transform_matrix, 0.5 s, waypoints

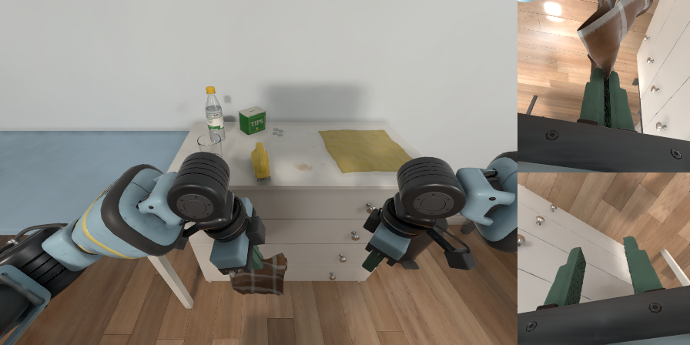R 418 -248 872, -1 1 -100, -72 70 1, 40. L 393 4 908, -2 -34 -94, 100 -6 0, 3. Base. Head 0 40. Camera 212 0 1283, 77 0 -64, 0 -100 0
right matrix: -0.699 -0.715 -0.010 0.418 -0.715 0.699 0.008 -0.248 0.001 0.013 -1.000 0.872; gripper: 0.040
left matrix: 0.060 0.998 -0.021 0.393 0.938 -0.063 -0.340 0.004 -0.340 0.001 -0.940 0.908; gripper: 0.003
base: 0.000 0.000 0.000
head: 0.001 0.698

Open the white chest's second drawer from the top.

right matrix: -0.699 -0.715 -0.008 0.420 -0.715 0.699 0.008 -0.248 0.000 0.011 -1.000 0.771
left matrix: 0.060 0.998 -0.021 0.393 0.938 -0.063 -0.340 0.005 -0.340 0.001 -0.940 0.808; gripper: 0.000
